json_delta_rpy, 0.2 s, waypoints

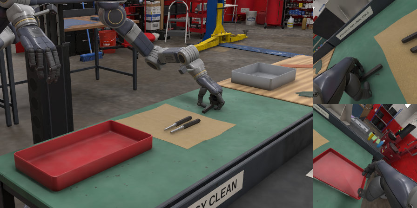R 474 -353 244, 0 0 -100, 100 0 0, 40, tips 15 19 124, 23 74 125, 6 74 125, -10 40 66, -21 39 59. L 542 325 -3, 0 0 -100, -97 -24 0, 19, tips 17 -23 106, 17 -70 108, 6 -44 74, -10 -40 66, -21 -39 59. Base. Camera 1428 -901 520, -66 68 -32, 72 70 1

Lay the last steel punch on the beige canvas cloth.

{"right": {"grip": 0.42, "thumb": {"thumb_x": 0.1, "thumb_y": -0.2, "thumb_z": 0.0}, "index": {"index_x": 0.0, "index_y": 0.2, "index_z": 0.0}, "middle": {"middle_x": 0.0, "middle_y": 0.2, "middle_z": 0.1}, "ring": {"ring_x": 0.0, "ring_y": 0.1, "ring_z": 0.0}, "little": {"little_x": 0.2, "little_y": 0.0, "little_z": -0.2}}, "left": {"position": {"x": 0.0, "y": -0.2, "z": 0.2}, "grip": 0.12, "thumb": {"thumb_x": 0.0, "thumb_y": -5.0, "thumb_z": 0.0}, "index": {"index_x": 0.0, "index_y": 5.0, "index_z": 0.0}, "middle": {"middle_x": -0.2, "middle_y": -0.1, "middle_z": -0.4}, "little": {"little_x": 0.2, "little_y": -0.1, "little_z": 0.0}}, "base": {"forward": 0.0, "left": -0.1, "turn_left": 0.0}}
